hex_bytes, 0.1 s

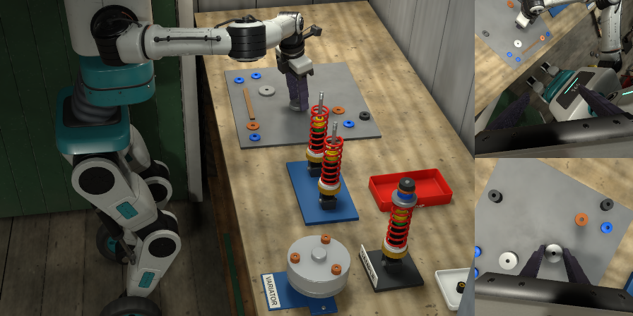R 169 1087 1636, 15 99 7, 44 0 -90, 49. L -125 657 1784, -22 91 -36, -36 -42 -83, 128. Base. Camera 1124, 0 62 78, 100 1 0

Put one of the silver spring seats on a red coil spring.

7F986E73B7F3805857B27800800800800800800000800800800
